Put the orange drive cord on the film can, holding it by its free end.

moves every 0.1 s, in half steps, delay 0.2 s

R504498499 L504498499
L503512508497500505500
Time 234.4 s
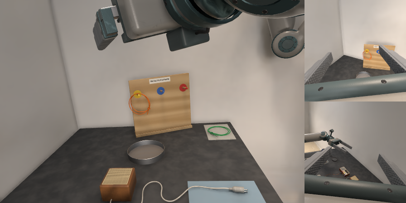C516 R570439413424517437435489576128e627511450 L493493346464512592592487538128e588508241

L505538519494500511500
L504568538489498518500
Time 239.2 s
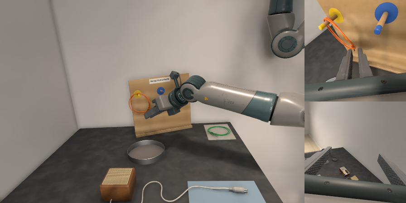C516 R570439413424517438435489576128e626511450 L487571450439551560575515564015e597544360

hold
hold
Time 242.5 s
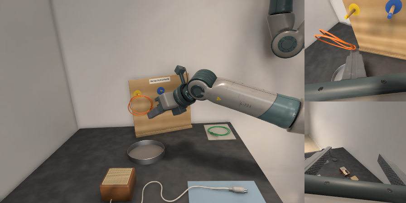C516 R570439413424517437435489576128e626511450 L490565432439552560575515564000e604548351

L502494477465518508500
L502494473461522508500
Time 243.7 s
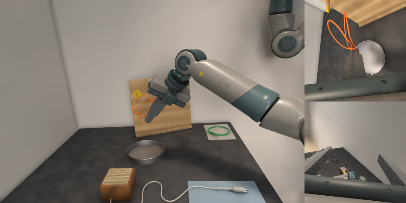C516 R570439413424517438435489576128e626511450 L488564420446576537584553513000e583546342

L487502472457522509500
L486502474457522509500
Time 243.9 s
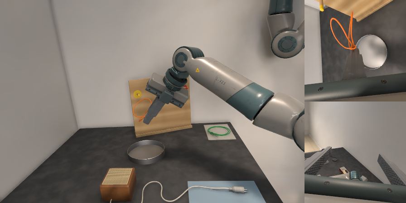C516 R570439413424517438435489576128e626511450 L487565418446578531583556501000e579544340

L488504476459522509500
L486502476459522509500
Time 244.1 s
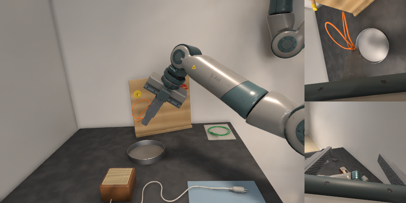C516 R570439413424517438435489576128e626511450 L485565415446580525581558489000e574543339

L488504478459522509500
L489504480459522509500
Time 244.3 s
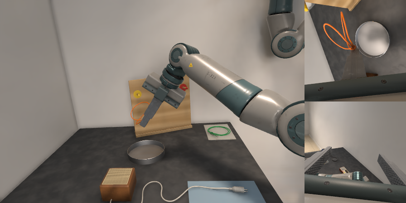C516 R570439413424517438435489576128e626511450 L484565413445581519578558476000e570542338

L489504482459522509500
L489506482459522509500
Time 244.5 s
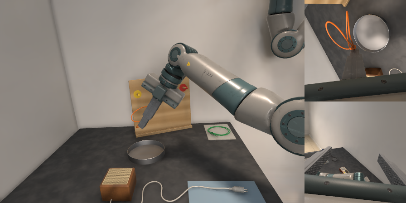C516 R570439413424517438435489576128e626511450 L483566411444582512575556464000e567540338

L491506483457522509500e464480500
L492508487457522509500
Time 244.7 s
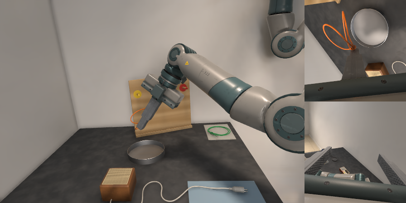C516 R570439413424517438435489576128e626511450 L481567410442582506570553453000e564539337

L494508487459522509500
L497508492465520508500
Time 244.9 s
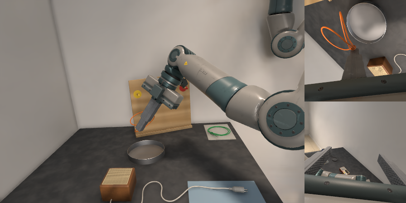C516 R570439413424517438435489576128e626511450 L481567409440580500566549442000e561537337

L499504494471516507500
L501502496481510505500
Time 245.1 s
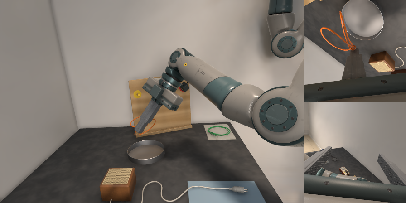C516 R570439413424517438435489576128e626511450 L480568408438578494561543433000e559536338

hold
hold
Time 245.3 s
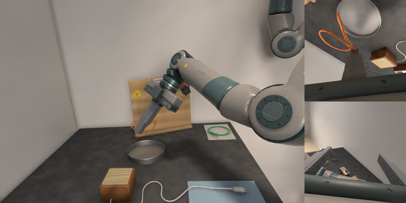C516 R570439413424517438435489576128e626511450 L480569407436577490557538427000e557535338

hold
L502510500
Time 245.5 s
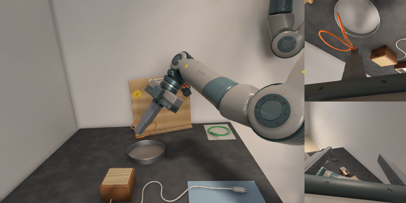C516 R570439413424517438435489576128e626511450 L479569407436576489555536425000e557535338

L504526497
L507548493
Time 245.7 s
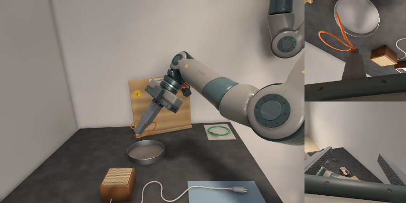C516 R570439413424517437435489576128e626511450 L479569407436576489555536425000e557535338

L510562486
L513572482500502500500e517512481
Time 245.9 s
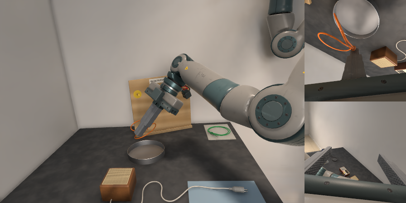C516 R570439413424517437435489576128e626511450 L479572407436576489556536425000e557535338

L513572480e515510481
L512560484
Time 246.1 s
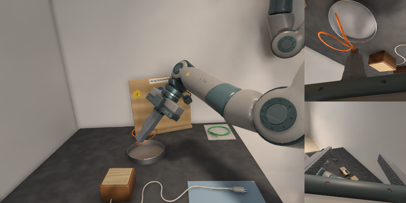C516 R570439413424517437435489576128e626511450 L480578406436576489556536425000e559536337

L510544488
L507526495
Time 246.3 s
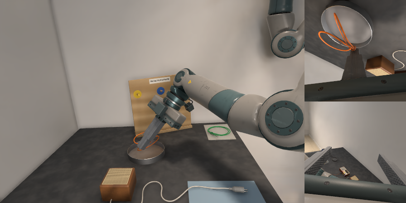C516 R570439413424517437435489576128e626511450 L481585404436576489555536425000e561537334

L504516497
hold
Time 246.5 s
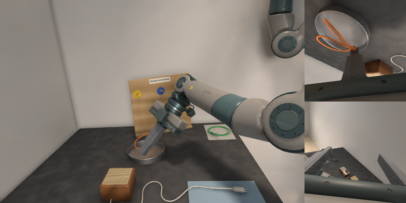C516 R570439413424517438435489576128e627511450 L481587403436576489555536425000e562538334

hold
hold
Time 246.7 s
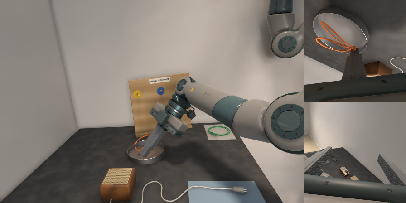C516 R570439413424517438435489576128e627511450 L482589403436576490555536425000e563538333

hold
L502498500500500500510
L502498500500500500509
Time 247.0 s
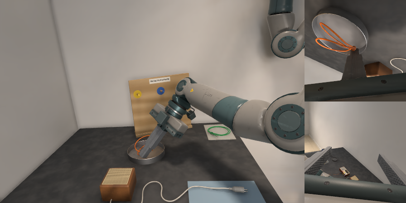C516 R570439413424517437435489576128e627511450 L482589403436576490555536425000e563538333

hold
L504498499
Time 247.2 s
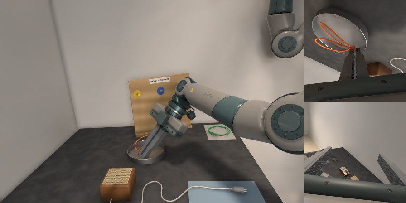C516 R570439413424517437435489576128e627511450 L482589403436576490555536425010e563538333

L506492501
L508482501
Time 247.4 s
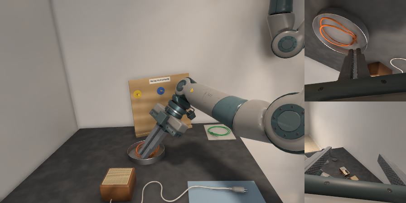C516 R570439413424517437435489576128e627511450 L482589403436576490555536425008e563538333

L514466502
L521448503
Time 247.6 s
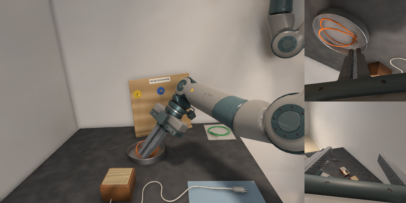C516 R570439413424517437435489576128e627511450 L482589403436576490555536425008e563538333

L531432505
L541416505e495498505
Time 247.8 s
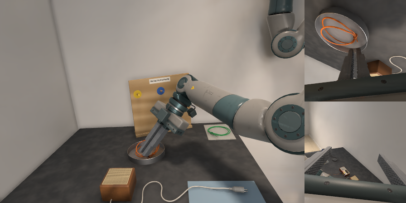C516 R570439413424517437435489576128e627511450 L483586403436576490555536425008e563538333

L550408508e495498509
L554404507e494496515
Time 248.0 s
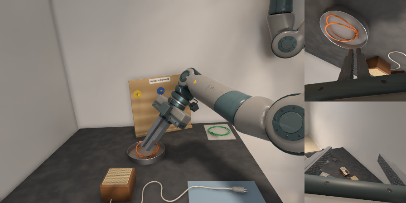C516 R570439413424517437435489576128e627511450 L485581404436576490555536425008e563538333

L552410508500498500540e497496521
L546422507500498500540
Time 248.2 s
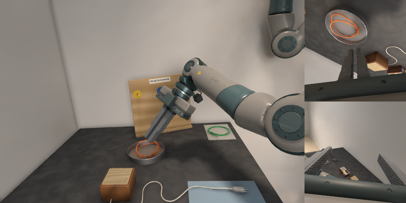C516 R570439413424517437435489576128e626511450 L489573404436576490555536425008e563538333

L535442504498498500540
L521466503498500500540
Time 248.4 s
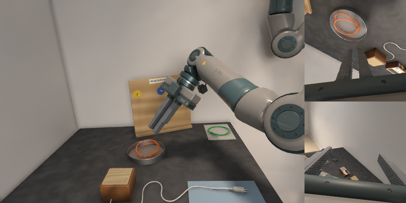C516 R570439413424517437435489576128e626511450 L494565405436576490555537425029e563538334

L510484500498500500540
L504494499500500500540
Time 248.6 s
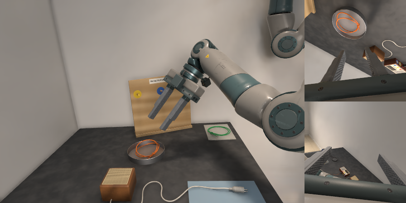C516 R570439413424517437435489576128e626511450 L496561405436576490555536425068e563538335

L502496500500500500535
hold
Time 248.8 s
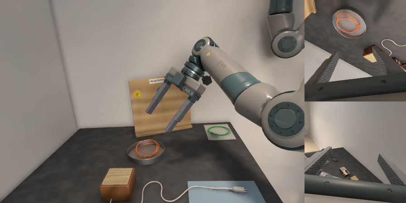C516 R570439413424517437435489576128e626511450 L497560405436576489555536425108e563538336

hold
hold
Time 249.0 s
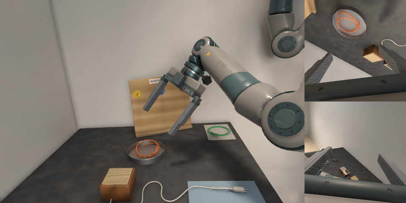C516 R570439413424517437435489576128e626511450 L497560405436576490555536425128e563538336

hold
hold
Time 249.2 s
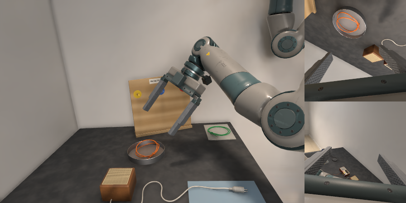C516 R570439413424517437435489576128e626511450 L497560405436576490555536425128e563538336

hold
hold
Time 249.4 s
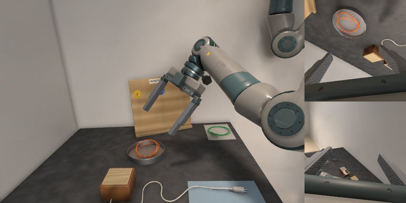C516 R570439413424517438435489576128e626511450 L497560405436576490555536425128e563538336

hold
hold
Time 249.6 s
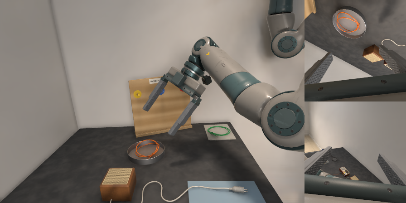C516 R570439413424517438435489576128e626511450 L497560405436576490555536425128e563538336

done
